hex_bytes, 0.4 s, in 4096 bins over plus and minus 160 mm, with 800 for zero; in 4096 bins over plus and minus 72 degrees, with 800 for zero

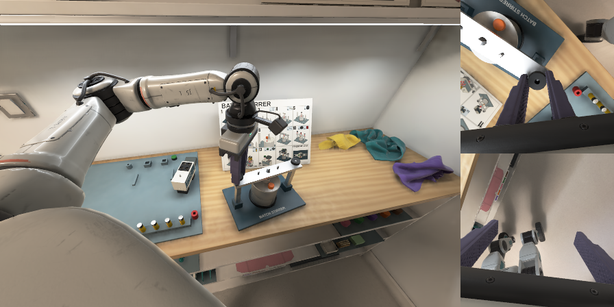R 393 237 6, 0 100 0, 53 0 -85, 128. L 25 343 308, 0 100 0, -45 0 -90, 29. Base. Head 33 40. Camera 1366, 0 64 77, 100 0 0

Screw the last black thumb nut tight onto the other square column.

8008008008008008000007FF80C81D800800800FFA800800800800800
